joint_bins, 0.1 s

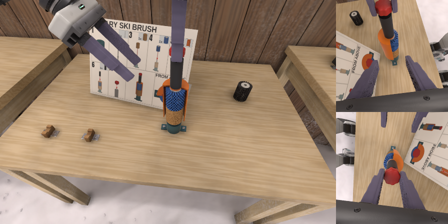R joints 133 -7 -126 54 -33 90 136, 495 24 302, 0 0 -100, 100 1 0, 35. L joints 96 51 -80 89 -56 80 130, 495 141 252, 0 -64 -77, -100 0 0, 62. Torso joints 259. Camera 147 9 485, 66 7 -75, 11 -99 0

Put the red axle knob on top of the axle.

130 127 125 129 131 127 149 99 128 128 128 128 128 128 128 123 128
